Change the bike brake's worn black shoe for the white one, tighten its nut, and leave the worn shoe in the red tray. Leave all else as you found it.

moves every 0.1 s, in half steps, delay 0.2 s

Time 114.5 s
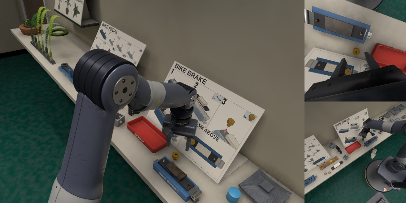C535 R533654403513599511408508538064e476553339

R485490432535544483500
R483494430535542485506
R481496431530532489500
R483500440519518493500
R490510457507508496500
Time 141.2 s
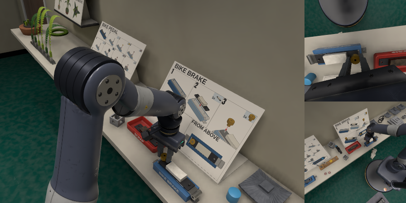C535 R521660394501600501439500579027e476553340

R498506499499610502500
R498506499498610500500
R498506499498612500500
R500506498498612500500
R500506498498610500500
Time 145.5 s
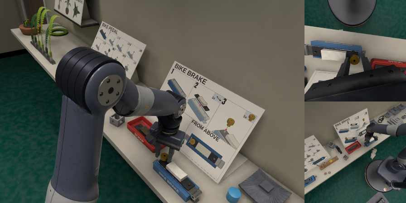C535 R520661394500600500401500514036e477554340

R500498500502390500500
R500498500500390500500
R500498498500390500500
R500498498502390500500
R500498498502392500500
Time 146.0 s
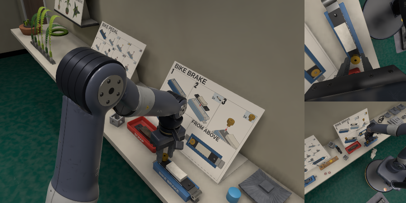C535 R521660394500600500430500429036e477554340

R500498500500390500500
R500498500500390500500
R500500498502392500500
R500498498502398500500
R500498498500436500500
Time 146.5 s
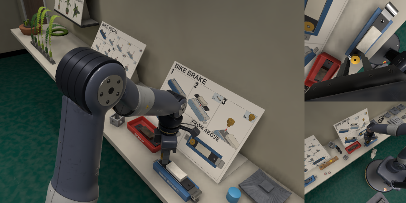C535 R521660394500600500525500403036e476553340

hold
hold
R502500500500500500500
hold
hold
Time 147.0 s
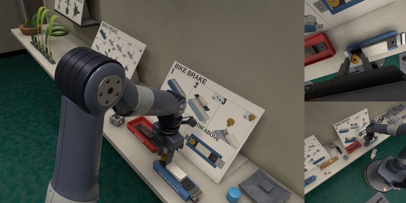C535 R520660393500600500559500419036e476553340

R500498498500504500485
R500498498500514500500
R500500498500550500500
R501500498500588500500
R500500498500606500500
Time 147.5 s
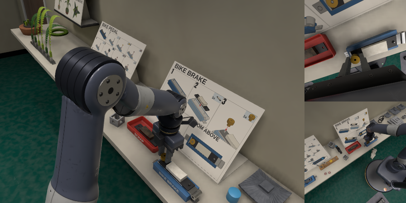C535 R520660394500600500545500411027e476553340

R500500498500608500492
R501500498500608500500
R501500498498610500500
R501500498498612500500
R501500498498610500500
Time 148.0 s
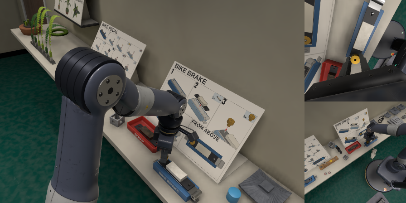C535 R520660394500600501457500410027e477553340

R501500498498608500500
R501500498498608500500
R501500498498612500500
R501500498498610500500
R501500498498608500500
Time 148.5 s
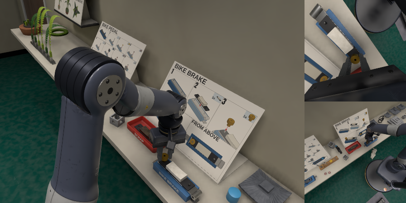C535 R520660394500600501400500491027e476553340

R501500498498608500500
R501500498498610500500
R501500498498604500500
R501500498500578500500
R501500498500550500500
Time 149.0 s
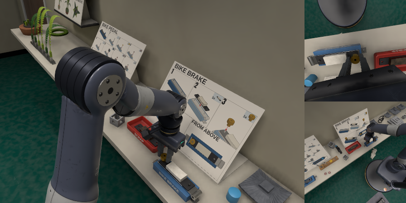C535 R520660394500600500441500580027e477553340

R501500498498538500500
R501500498500536500500
R501500498500536498500
R501500498498536499500
R501500498500536500500
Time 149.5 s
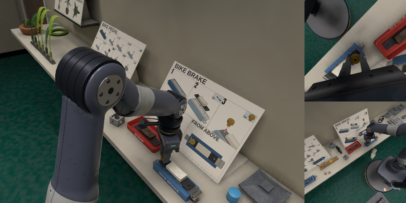C535 R520660394500600501483499599027e477553340

R501500498500536500500
R501500498498536500500
R501500498498536500500
R501500498500536498500
R501500498500536498500
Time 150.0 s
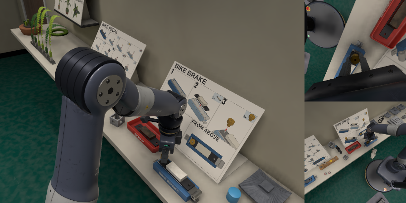C535 R520660394500600500517500598027e477553340

R501500498498536500500
R501500498498536500500
R501500498500536500500
R501500498500536500500
R501500498498536500500
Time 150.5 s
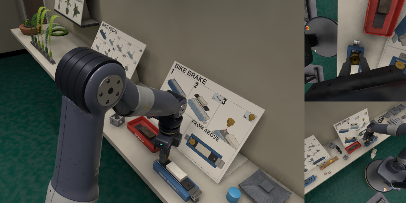C535 R520660394500600501549500587027e477553340

R501500498498540500500
R501500498498566499500
R501500498498594499500
R501500498498606500500
R501500498500610500500
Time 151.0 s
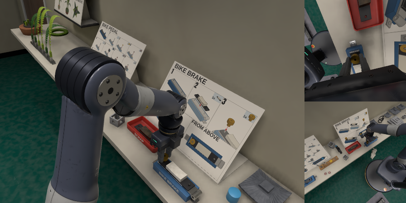C535 R520660394500600500585500553027e477553340

R501500498498610500500
R501500498498600500500
R501500498500564500500
R501500498500522500500
hold
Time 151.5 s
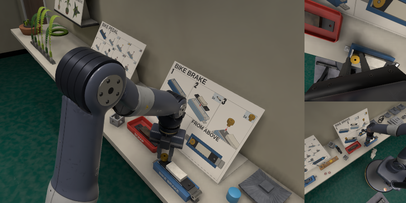C535 R520660394500600500592500461027e477553340

hold
R501500498500496500510
R501500498500486500509
R500498498500450500500
R500498498500412500500
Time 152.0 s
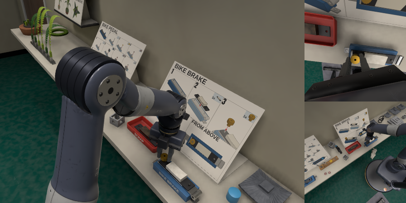C535 R521660394500600500591500458033e477553340

R500498500500394500500
R500500500500390500500
R500500500502388500500
R500500498502392501500
R500498498500390502500
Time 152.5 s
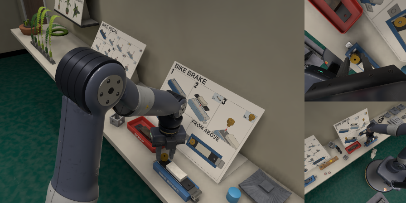C535 R521660394500600500591500541036e477553340

R500498498500392500500
R500500500500392500500
R500500500500392500500
R500498498502392500500
R500498498502390501500
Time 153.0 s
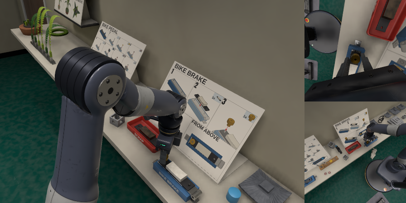C535 R521660394500600500501500600036e477554340

R501500498500392500500
R502500500500392500500
R500498500500390500500
R500498498500390500500
R500500498500392500500
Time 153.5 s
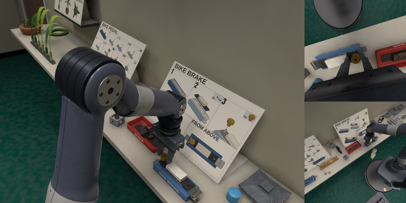C535 R521660394500600500420500560036e477553340

R500500498500390500500
R500500500500390502500
R500498500500392502500
R500498498502390500500
R500498498502390500500
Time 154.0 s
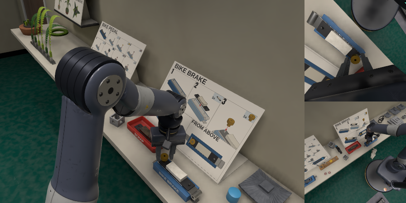C535 R521660394500600500407500463036e477554340

R500500498500390500500
R500500500500392500500
R500498500502390500500
R500498498502390500500
R501500498500392500500
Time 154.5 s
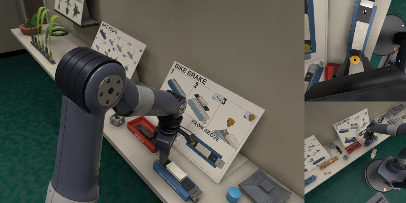C535 R520660394500600500484500401036e476553340

R502500500500398500500
R500500500500436502500
R500498498500478500500
hold
hold
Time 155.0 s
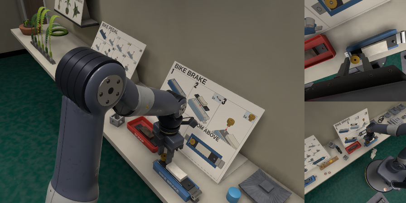C535 R521660394500600500559500419036e477553340

R500500500500504500485
R500500500500514500500
R500500498500550500500
R500500498500588500500
R500500498500606500500
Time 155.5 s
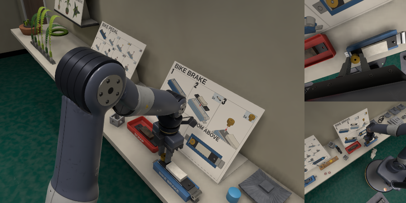C535 R521660394500600500552500415027e476553340

R500500498500608500492
R500500498500610500500
R500500498500610500500
R500500498500610500500
R501500498498608500500
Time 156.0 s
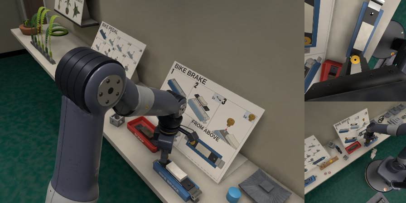C535 R520660394500600500457500410027e476553340

R501500498498610500500
R501500498498610500500
R500500498498610500500
R500500498498608500500
R501500498498610500500
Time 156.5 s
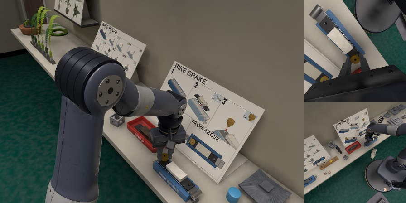C535 R520660394500600500400500490027e476553340

R501500498500610500500
R501500498500610500500
R501500498498604500500
R501500498498580500500
R501500498500552500500
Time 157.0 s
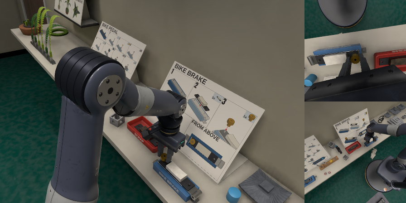C535 R520660394500600500447500585027e477553340

R501500498500538498500
R501500498500538498500
R501500498500536500500
R501500498500534500500
R501500498500536500500
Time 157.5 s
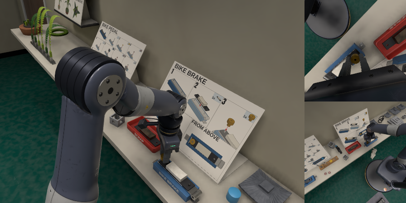C535 R520660394500600501487499599027e477553340

R501500498498536500500
R501500498498536500500
R501500498500536498500
R501500498500536498500
R501500498498536500500
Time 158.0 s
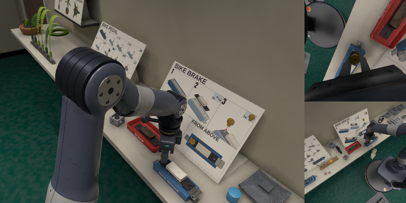C535 R520660394500600501517499598027e477553340

R501500498498536500500
R501500498500536500500
R501500498500536498500
R501500498498536499500
R501500498500536500500
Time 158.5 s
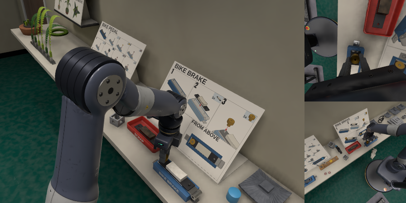C535 R520660394500600501549500587027e477553340

R501500498500540500500
R501500498498566500500
R501500498498594500500
R501500498498606500500
R501500498498610500500
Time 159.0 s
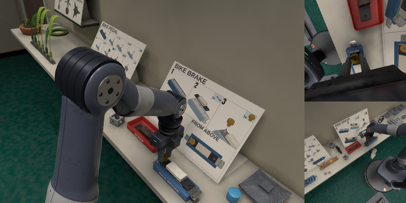C535 R520660394500600501585500553027e477553340

R501500498498608500500
R501500498498604500500
R501500498498562500500
R501500498500522500500
hold
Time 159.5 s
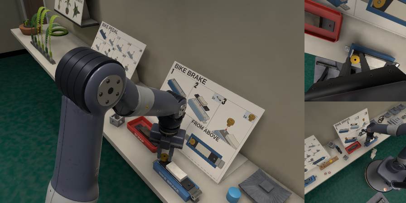C535 R520660394500600500592500461027e477553340

hold
R501500498500496500510
R501500498500486500509
R500498498500450500500
R500498498500412500500
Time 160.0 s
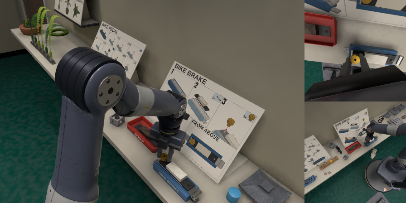C535 R521660394500600500591500458034e477553340

R500498500500394500500
R500500500500392500500
R500500500502388500500
R500498498502388501500
R500498498500390502500
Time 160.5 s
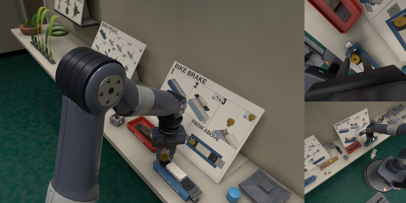C535 R521660394500600500591500541036e477553340

R500500500500392500500
R500500500502392500500
R500498498502388500500
R500498498500390500500
R500500498500390500500
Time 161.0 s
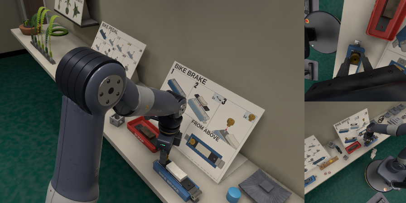C535 R521660394500600500511499599036e476553340

R502500500500392500500
R501498498500392500500
R500500498500392500500
R500500498500392502500
R500500500500390502500
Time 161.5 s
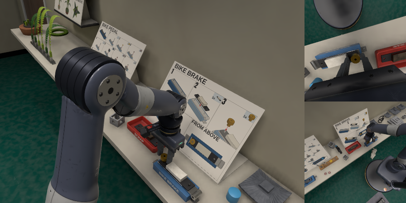C535 R521660393500600500421500561036e476553340

R500498500502390500500
R500498498502392500500
R500498498500390500500
R500500500500390500500
R500500500500392500500
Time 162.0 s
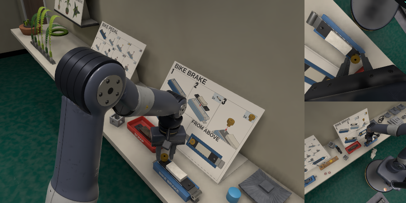C535 R521660393500600500407500463036e477553340

R500498498502390500500
R500498498502390500500
R500498498500392500500
R500500500500388500500
R500500500500390500500
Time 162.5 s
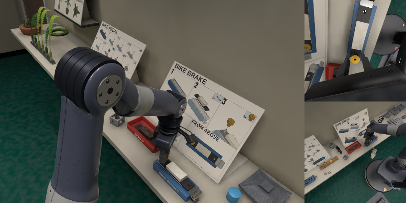C535 R520660393500600500493500400036e476553340

R501500498500398500500
R501498498500436502500
hold
R500500500502498500500
hold
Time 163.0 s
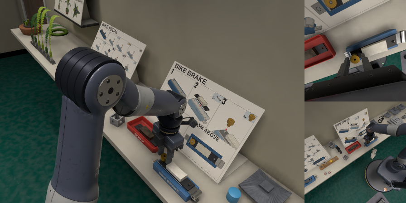C535 R521660393500600500559500419036e477553340

R500498498500500500500
R500498498
hold
R500500500500500500485
R500500500500504500500
R500500498500514500500
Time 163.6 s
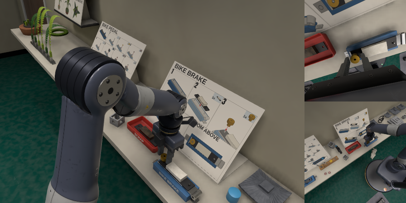C535 R521660394500600500559500419031e477553340

R501500498500550500500
R500500498500588500500
R500500498500606498492
R500500498498608500500
R500500498498610500500
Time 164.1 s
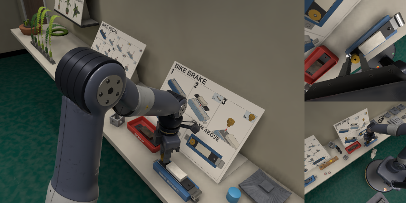C535 R521660394500600501507501400027e476553340

R500500498498608500500
R500500498498608500500
R500500498498610500500
R500500498498610500500
R501500498498608500500
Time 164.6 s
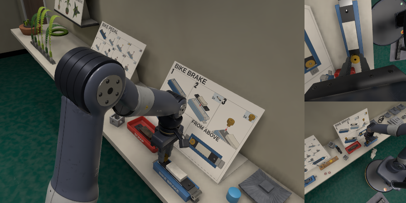C535 R520660394500600501418501443027e476553340

R501500498498612500500
R501500498498610500500
R500500498500608500500
R501500498500610500500
R501500498500610500500
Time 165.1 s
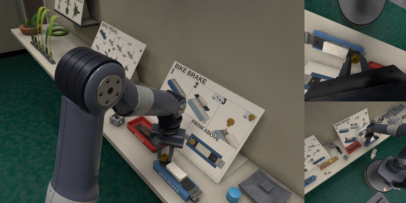C535 R520660394500600500413500550027e476553340

R501500498500606500500
R501500498500578500500
R501500498500550500500
R501500498500538500500
R501500498498536500500
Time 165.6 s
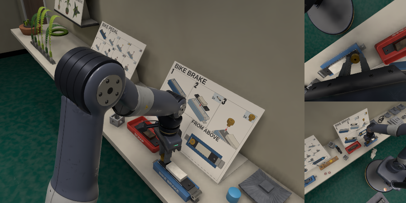C535 R520660394500600501467500594027e476553340

R501500498498536500500
R501500498500536500500
R501500498500536500500
R501500498500536500500
R501500498500536500500
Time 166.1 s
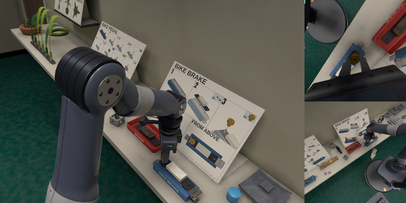C535 R520660394500600500500500600027e477553340

R501500498500536500500
R501500498500536500500
R501500498500536500500
R501500498498536500500
R501500498498536500500
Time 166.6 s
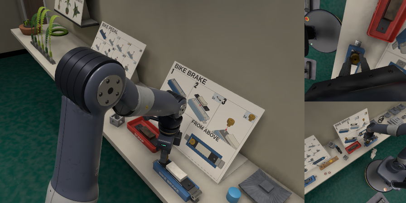C535 R520660394500600501534499594027e476553340

R501500498500536500500
R501500498500536500500
R501500498500536500500
R501500498498540500500
R501500498498566500500
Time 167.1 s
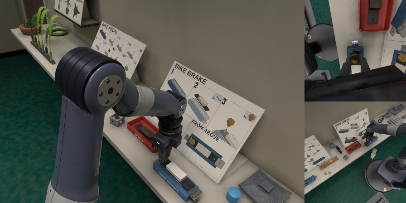C535 R520660394500600501564500577027e477553340

R501500498498594499500
R501500498498606499500
R501500498498608500500
R501500498500612500500
R501500498500602500500
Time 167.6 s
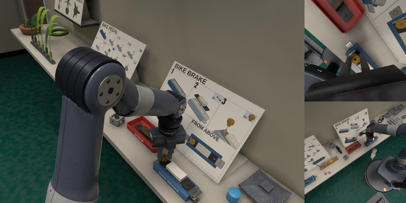C535 R520660394500600500600500504027e477553340

R501500498500562500500
hold
R501500498500504500500
hold
hold
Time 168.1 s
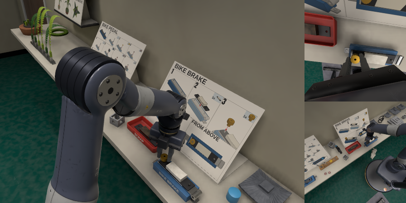C535 R520660394500600501590500456027e477553340

R501500498500496500510
R501500498500486500509
R501498498500452500500
R500498498500420500500
R500498500500404500500
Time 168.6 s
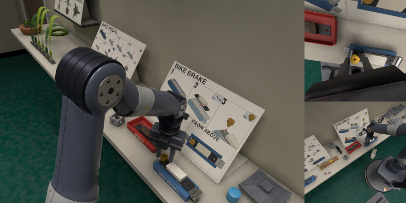C535 R521660393500600500595500470036e477553340

R500500500500402500500
R500500498500402500500
R500498498502402500500
R500498500502402501500
R500500498500402502500
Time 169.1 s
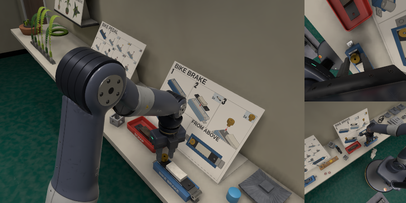C535 R521660393501600500576499565036e476553340

R500500498500402500500
R500498498500404500500
R500498500500402500500
R500500500500400500500
R500500500500402500500
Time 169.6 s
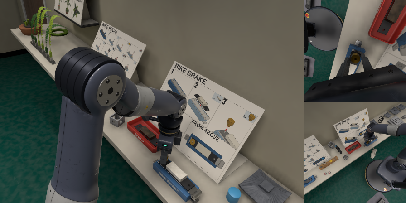C535 R521660394500600500494500600036e476553340

R500498498500402502500
R500498498502402501500
R500498498502402500500
R500500498500402500500
R500500500500408500500
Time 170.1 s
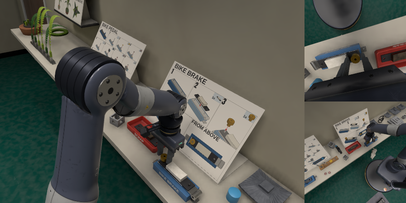C535 R520660393500600500422500563036e476553340

R502500500500444500500
hold
hold
hold
R500498498500504500480
